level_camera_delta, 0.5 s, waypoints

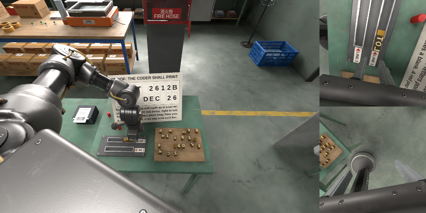R 463 348 119, 0 100 0, 88 0 -47, 110. L -122 680 361, 0 100 0, 2 0 100, 30. Base. Head 28 50. Camera 744, 0 77 64, 100 0 0

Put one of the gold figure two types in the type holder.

R501500500 L713500480500499500500 B500500500 E500500
